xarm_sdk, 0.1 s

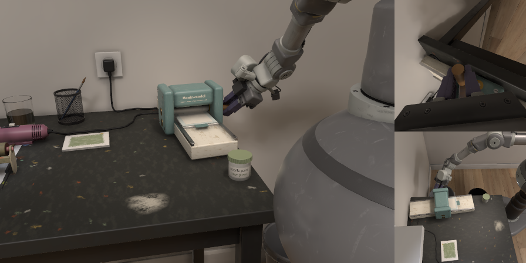R 752 29 41, 48 55 -68, -78 -7 -62, 21. Camera -283 313 379, 92 -17 -36, -19 -98 -1
arm.set_servo_cartesian([752.4, 28.8, 40.9, -137.8, 23.4, -64.8])
arm.set_gripper_position(194)

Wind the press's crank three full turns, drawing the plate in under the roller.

arm.set_servo_cartesian([704.8, 24.8, 29.4, -138.1, 23.5, -65.0])
arm.set_gripper_position(172)
